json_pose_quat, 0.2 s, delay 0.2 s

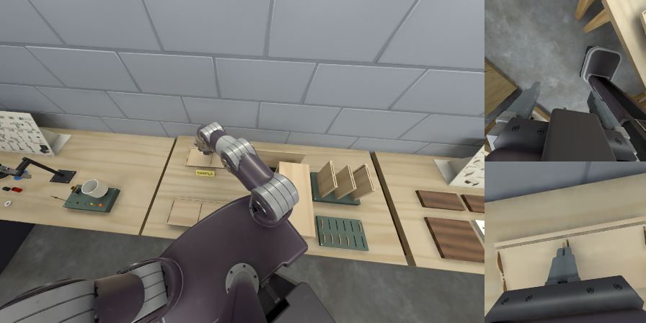R 608 -200 834, 26 -22 -94, -62 -78 1, 2. L 105 463 1079, 0 0 -100, 1 -100 0, 94. Base. Head -34 60. Camera -3 -36 1734, 41 -28 -87, -57 -82 0
{"right": {"position": [0.608, -0.200, 0.834], "rotation": [0.060, 0.930, -0.324, 0.162], "gripper": 0.002}, "left": {"position": [0.105, 0.463, 1.079], "rotation": [0.000, -1.000, -0.003, 0.000], "gripper": 0.094}, "base": [0.000, 0.000, 0.000], "head": [-0.601, 1.050]}

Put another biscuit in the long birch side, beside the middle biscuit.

{"right": {"position": [0.606, -0.202, 0.832], "rotation": [0.056, 0.930, -0.325, 0.163], "gripper": 0.000}}
